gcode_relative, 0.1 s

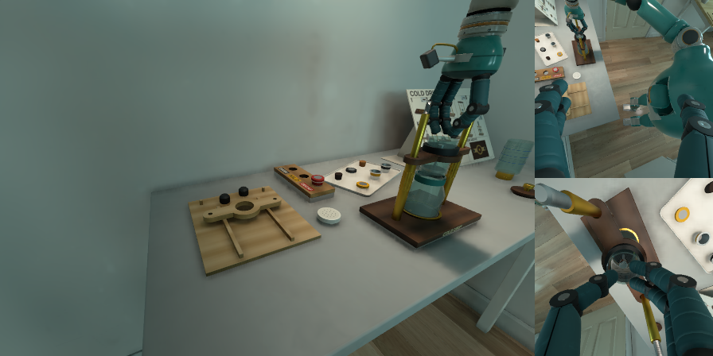R 564 -422 970, 0 0 -100, 99 -15 0, 13, tips 0 -16 145, 12 15 147, -12 14 146. L 380 85 1381, -16 -67 -72, -98 5 17, 126, tips 0 75 145, 12 -74 147, -12 -74 147. Base. Head -9 24. Camera 199 -14 1052, 90 -14 -41, -15 -99 0

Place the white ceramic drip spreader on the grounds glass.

T1 G91 G1 X-1.0 Y1.6 Z12.2 A0.0 B0.0 C-0.2 S25.3
T1 M100 (thumb) 0.0 -6.4 0.0
T1 M100 (index) 0.0 6.6 0.0
T1 M100 (middle) 0.0 6.4 0.0
